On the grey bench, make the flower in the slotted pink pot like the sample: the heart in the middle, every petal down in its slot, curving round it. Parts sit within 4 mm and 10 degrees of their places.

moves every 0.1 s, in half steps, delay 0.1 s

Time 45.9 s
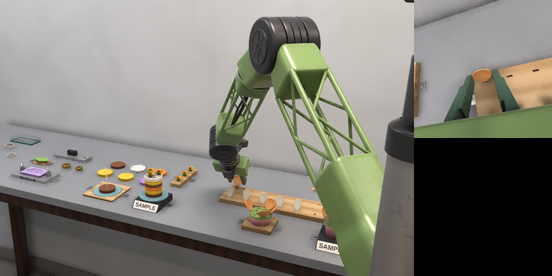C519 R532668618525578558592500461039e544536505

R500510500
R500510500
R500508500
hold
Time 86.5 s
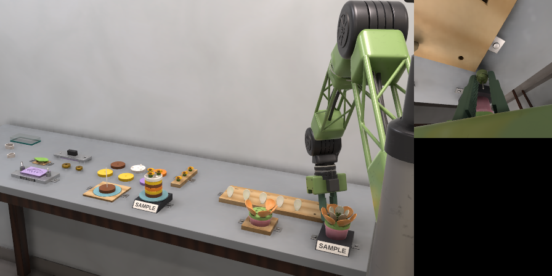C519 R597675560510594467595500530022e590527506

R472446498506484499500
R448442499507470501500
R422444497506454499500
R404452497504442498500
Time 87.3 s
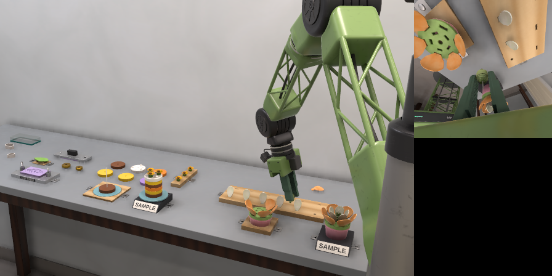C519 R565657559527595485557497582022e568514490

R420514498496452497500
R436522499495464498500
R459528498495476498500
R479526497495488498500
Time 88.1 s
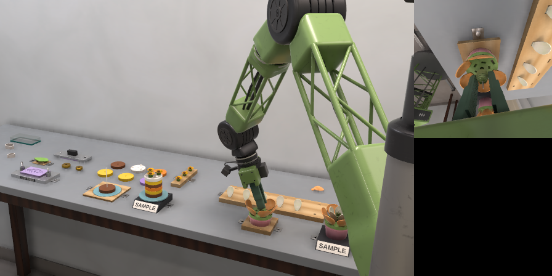C519 R547663558533594492523500597022e551518490

R502504499
R502506499499500503500
R503508501
R503508501
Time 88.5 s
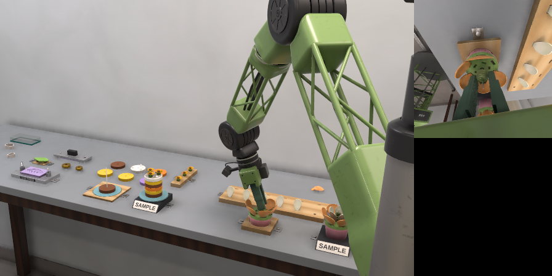C519 R547664558532594491523501597022e551518490

R500508500
R497508499
R499508498
R500506500
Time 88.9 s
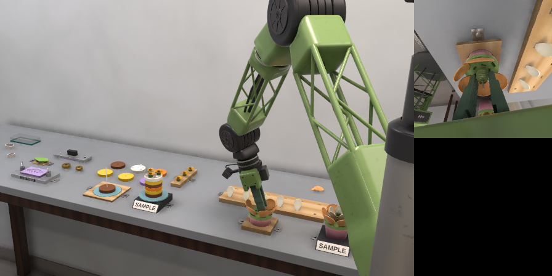C519 R547665558532594492523501597022e551519491

hold
hold
hold
R500500500500500500507
hold
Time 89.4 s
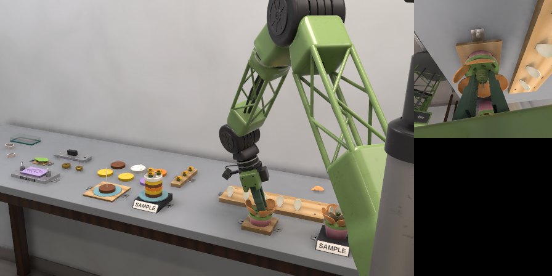C519 R547666558532594491523501597022e551519492

hold
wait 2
R500498500
R500496500
R500490500
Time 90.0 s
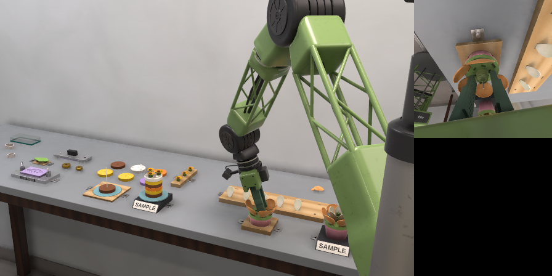C519 R547666558532594491523501597029e551519492

R500480500500500500517
R504468503
R516466519499498503500
R535474543496496509500
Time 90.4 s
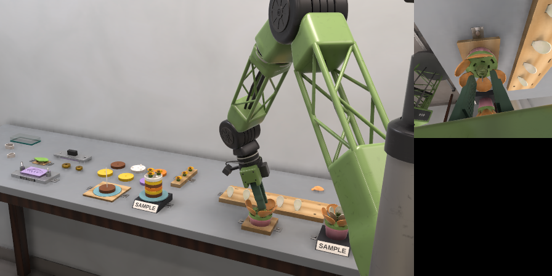C519 R548662558532594492523501597029e552517489

R557486568494492514500
R572494585494490519500
R579500594495488521500
R582506600496484522500
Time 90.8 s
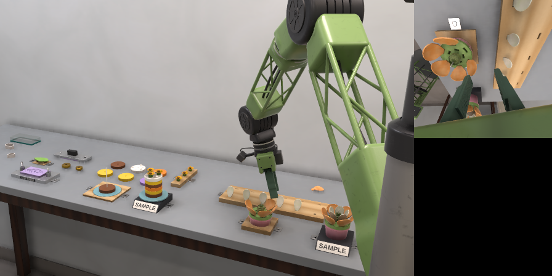C519 R559658572523597489518507598046e563519495

R582510600498482523500
R584512599500482522500
R584516599503480523500
R582522600505478524500
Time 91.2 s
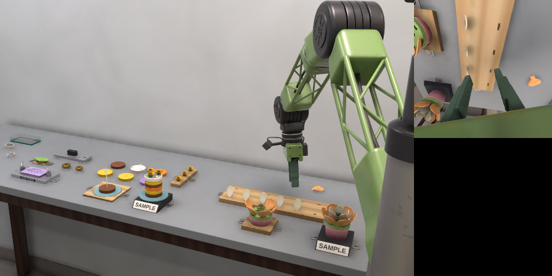C519 R577659593508599489504511599046e579529507

R579524594509478522500
R570528586510478520500
R559532573511480517500
R548534559509484513500
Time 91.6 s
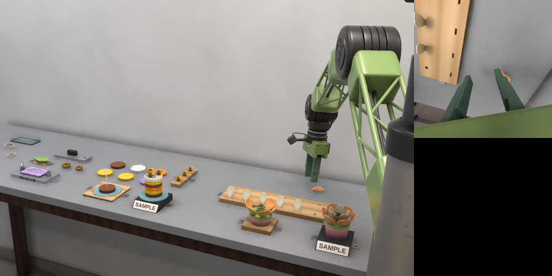C519 R594664614493599493485506599046e595543518

R534534541505490509500
R519532524503494505500
R508524512
hold
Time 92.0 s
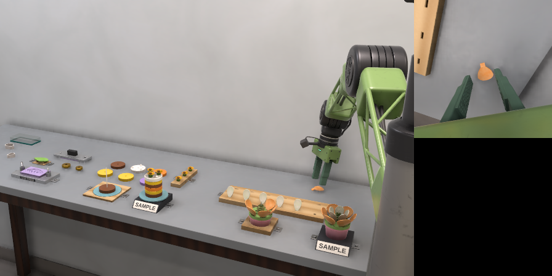C519 R602672624485599496476501597046e603553525

R500502500500500500500
R500500500
hold
R499506498
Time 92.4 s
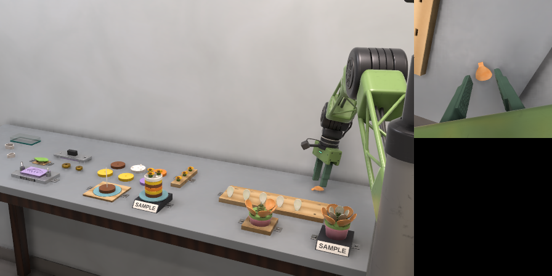C519 R603673624485599496476500597046e603554526

R499514498
R499520498
R500522500
R500516500
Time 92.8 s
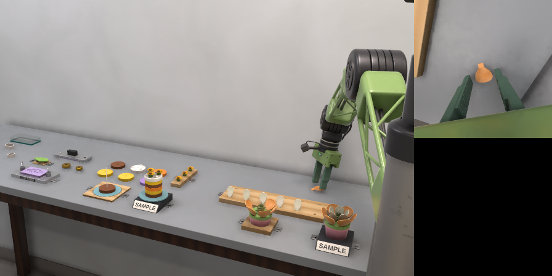C519 R603676624485599496476500597046e603555526

R500512500
R500506500500500500492
hold
hold
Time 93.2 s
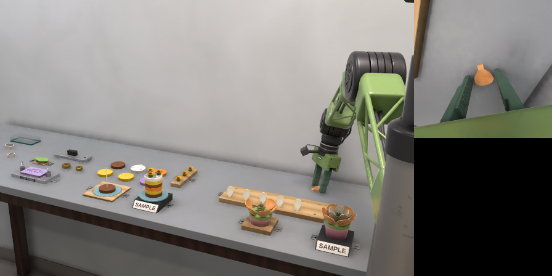C519 R603678624485599496476500597044e603557527

hold
R497492499501500497500
R492476497502498490500
R482464491503494476500
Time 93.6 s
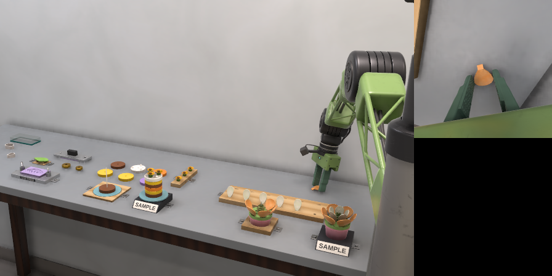C519 R602677624487599496476500597038e603556527

R470464486504490460500
R461470484506486450500
R458478483511482447500
R458482483514480448500
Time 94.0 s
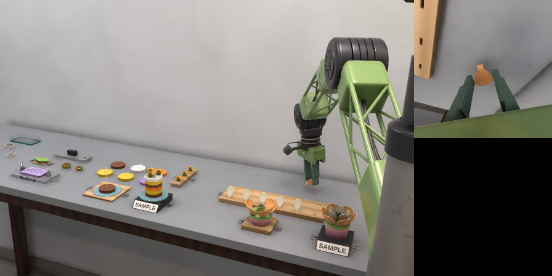C519 R596670621517599501468505595038e589548522

R456482484513480451500
R456486484516476456500
R456490484519474461500
R454488485520472463500
